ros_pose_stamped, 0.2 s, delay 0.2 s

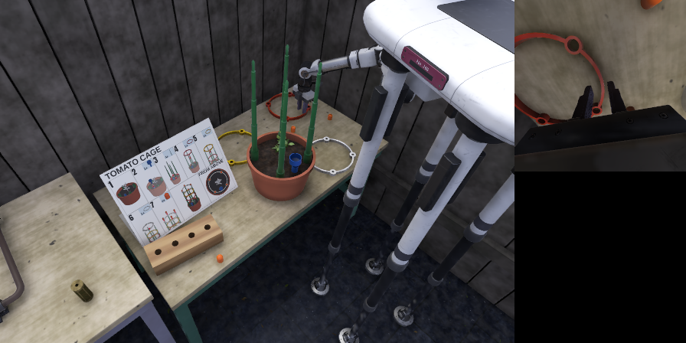R 766 45 53, -1 1 -100, -96 -29 0, 27. Base. Camera -484 739 1153, 63 -23 -74, -34 -94 0
pose: {position: {x: 0.7662, y: 0.0447, z: 0.0530}, orientation: {x: -0.802, y: 0.597, z: 0.005, w: 0.000}}
gripper: {position: 0.0270}
base: {forward: 0.0000, left: 0.0000, turn_left: 0.000}

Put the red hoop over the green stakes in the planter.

pose: {position: {x: 0.7658, y: 0.0417, z: 0.0217}, orientation: {x: -0.805, y: 0.594, z: -0.001, w: -0.003}}
gripper: {position: 0.0000}
base: {forward: -0.0002, left: 0.0000, turn_left: 0.000}
